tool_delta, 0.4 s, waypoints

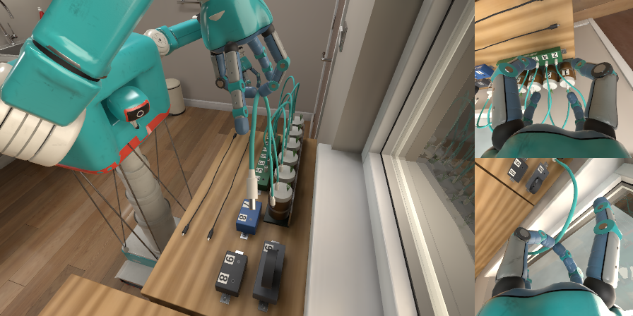R 26 151 304, 33 94 -10, 90 -35 -28, 1, tips 0 -8 110, 75 0 122, 0 7 112, -85 0 118. L 29 425 923, 29 94 -18, -20 24 95, 72, tips 0 43 123, 43 0 123, 0 -43 123, -43 0 123. Base. Camera 672, -2 66 75, 100 4 0

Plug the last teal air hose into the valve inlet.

R523386464515502500499t500505496i501500500m500489491r500500500 L500500500500500500501t500500500i500500500m500500500r500500500 B500500500
